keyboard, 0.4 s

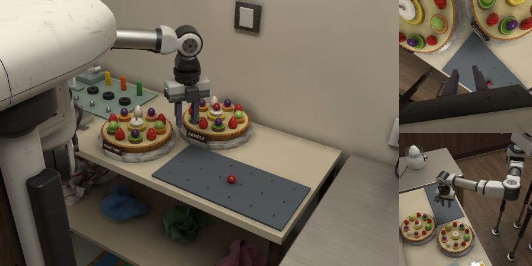R -19 595 1062, 0 100 0, 93 0 37, 32. Base. Camera 729, 1 51 86, 100 -3 0

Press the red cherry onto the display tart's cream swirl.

> d70 f15 s58
